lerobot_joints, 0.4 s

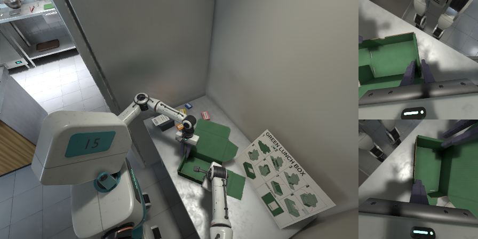R joints 110 31 -113 96 115 -63 -72, 482 -72 118, 1 29 -96, 78 59 19, 0. L joints 95 35 -97 91 109 -84 95, 448 122 92, -20 -17 -96, -66 75 0, 24. Torso joints 398. Base. Camera 252 -331 1066, 22 58 -78, 91 -41 -4
{"right_j1.pos": 109.7, "right_j2.pos": 31.4, "right_j3.pos": -112.6, "right_j4.pos": 95.5, "right_j5.pos": 114.7, "right_j6.pos": -62.5, "right_j7.pos": -72.5, "right_grip.pos": 0, "left_j1.pos": 94.9, "left_j2.pos": 34.8, "left_j3.pos": -97.2, "left_j4.pos": 90.9, "left_j5.pos": 109.2, "left_j6.pos": -84.1, "left_j7.pos": 95.3, "left_grip.pos": 19, "t1.pos": 398.5, "forward.pos": 0.0, "left.pos": 0.0, "turn_left.pos": 0.0}

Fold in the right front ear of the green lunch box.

{"right_j1.pos": 110.1, "right_j2.pos": 32.5, "right_j3.pos": -113.8, "right_j4.pos": 91.6, "right_j5.pos": 110.2, "right_j6.pos": -66.9, "right_j7.pos": -79.8, "right_grip.pos": 0, "left_j1.pos": 96.6, "left_j2.pos": 26.5, "left_j3.pos": -94.8, "left_j4.pos": 90.8, "left_j5.pos": 106.0, "left_j6.pos": -89.1, "left_j7.pos": 77.4, "left_grip.pos": 21, "t1.pos": 398.5, "forward.pos": 0.0, "left.pos": 0.0, "turn_left.pos": 0.0}
